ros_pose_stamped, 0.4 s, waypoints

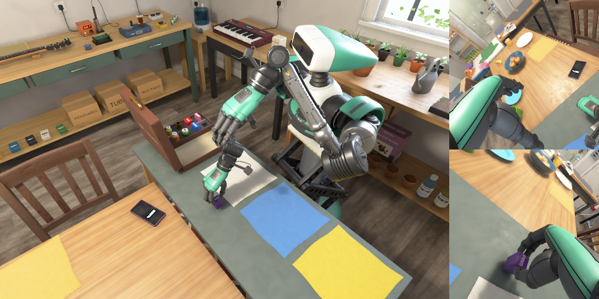R 563 62 833, 1 0 -100, 97 23 1, 23, tips 15 27 124, 23 66 125, 6 65 126, -10 40 61, -21 40 55. L 534 174 1244, 0 -1 -100, -100 0 0, 96, tips 15 12 123, 21 -106 124, 4 -106 125, -13 -107 122, -28 -104 102. Base. Camera 807 680 1717, -31 -66 -68, -89 46 -4
right_pose: {position: {x: 0.5629, y: 0.0618, z: 0.8333}, orientation: {x: 0.620, y: 0.785, z: 0.005, w: 0.002}}
right_gripper: {position: 0.0234}
right_thumb: {thumb_x: 0.0155, thumb_y: 0.0273, thumb_z: 0.1240}
right_index: {index_x: 0.0232, index_y: 0.0661, index_z: 0.1254}
right_middle: {middle_x: 0.0059, middle_y: 0.0653, middle_z: 0.1258}
right_ring: {ring_x: -0.0098, ring_y: 0.0402, ring_z: 0.0612}
right_little: {little_x: -0.0206, little_y: 0.0397, little_z: 0.0552}
left_pose: {position: {x: 0.5338, y: 0.1737, z: 1.2444}, orientation: {x: 0.706, y: -0.708, z: 0.003, w: 0.001}}
left_gripper: {position: 0.0960}
left_thumb: {thumb_x: 0.0151, thumb_y: 0.0120, thumb_z: 0.1231}
left_index: {index_x: 0.0211, index_y: -0.1057, index_z: 0.1242}
left_middle: {middle_x: 0.0040, middle_y: -0.1062, middle_z: 0.1253}
left_ring: {ring_x: -0.0125, ring_y: -0.1069, ring_z: 0.1215}
left_little: {little_x: -0.0281, little_y: -0.1044, little_z: 0.1022}
base: {forward: 0.0000, left: 0.0000, turn_left: 0.000}

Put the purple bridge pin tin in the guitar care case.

right_pose: {position: {x: 0.5622, y: 0.0616, z: 0.8379}, orientation: {x: 0.620, y: 0.785, z: 0.004, w: 0.002}}
right_gripper: {position: 0.0087}
right_thumb: {thumb_x: 0.0162, thumb_y: 0.0396, thumb_z: 0.1206}
right_index: {index_x: 0.0225, index_y: 0.0609, index_z: 0.1233}
right_middle: {middle_x: 0.0056, middle_y: 0.0578, middle_z: 0.1234}
right_ring: {ring_x: -0.0098, ring_y: 0.0411, ring_z: 0.0578}
right_little: {little_x: -0.0211, little_y: 0.0407, little_z: 0.0518}
left_pose: {position: {x: 0.5338, y: 0.1736, z: 1.2444}, orientation: {x: 0.706, y: -0.708, z: 0.003, w: 0.001}}
